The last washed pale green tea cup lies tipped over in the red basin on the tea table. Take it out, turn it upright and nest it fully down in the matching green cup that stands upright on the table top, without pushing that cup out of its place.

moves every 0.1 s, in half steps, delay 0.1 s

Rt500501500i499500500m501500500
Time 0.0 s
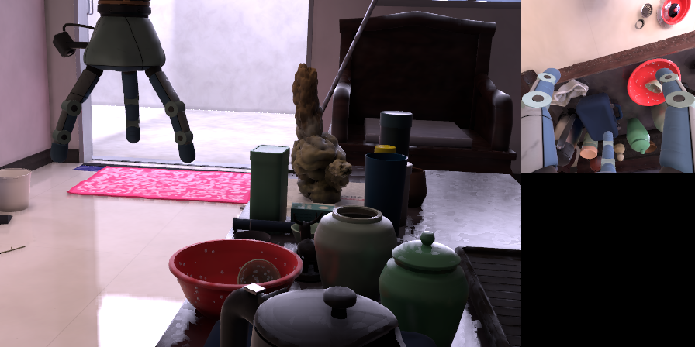C513 R462536436499600500580500560142t500418647i571541647m429541647e406409454

R510508508502498496500t500512500i490494500m510494500
R526522519505496492500
R546536533510492486500t500511499i491495499m509495499
R562544546516486481500t500507499i491495499m509495499
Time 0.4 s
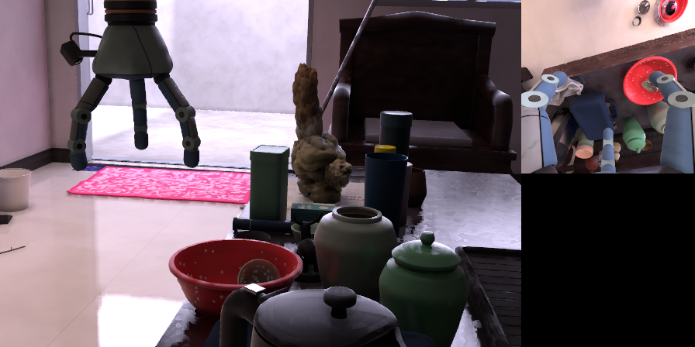C513 R468541440505600505578493562124t500430647i561535647m439535647e409413454

R573550553521482473500t500506500i490495500m510495500
R585554560525480465500t500505500i490494500m510494500
R585558560528478461500t500506500i489494500m511494500
R581560558528478461500t500507500i490494500m510494500
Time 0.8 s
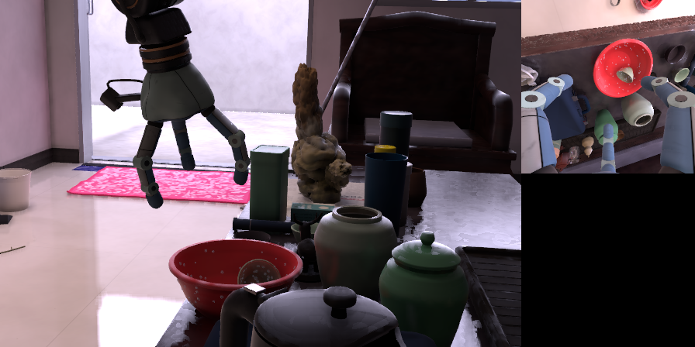C513 R486552454525594525563465569102t500437647i549529647m451529647e417426453

R574560551524480464500t500508500i490494500m510494500
R562560544522482467500t500508500i490494500m510494500
R548560539519486474500t500508500i490494500m510494500
R535558530514490482500t500509500i490494500m510494500
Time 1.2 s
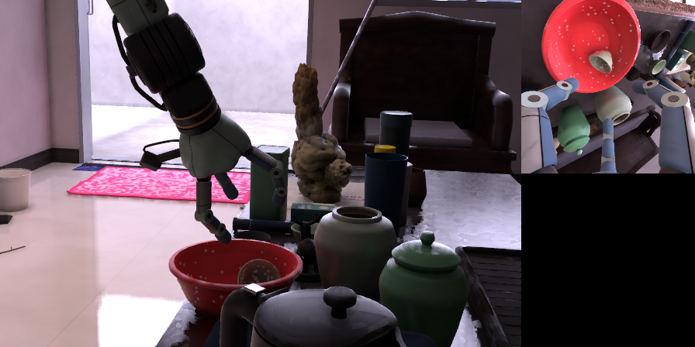C513 R499565465540581543544442568077t500447646i538522647m462522647e424445451

R525550522507494489500t500509500i490494500m510494500
R516542518503498493500t500512500i490494500m510494500
R510528513t500512500i489494500m511494500
Rt500512500i491495500m509495500
